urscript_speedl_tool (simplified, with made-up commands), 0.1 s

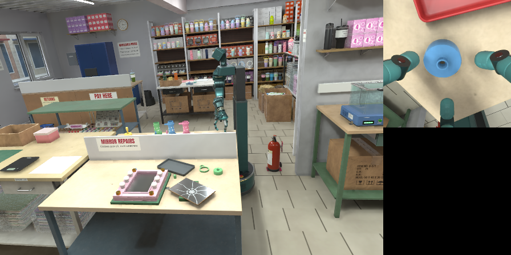R 199 751 1932, -1 100 0, -33 0 94, 71, tips 0 -44 153, 38 22 152, -38 22 152. Base. Camera 827, -3 35 94, 100 9 0

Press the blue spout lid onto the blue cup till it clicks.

speedl(in_tool([-0.018, -0.008, 0.015, 0.03, -0.01, -0.03]), a=5)
rq_move(131)
set_thumb([0.000, 0.000, 0.000])
set_index([0.000, 0.000, 0.000])
set_middle([0.000, 0.000, 0.000])
set_base([0.000, 0.000, 0.00])
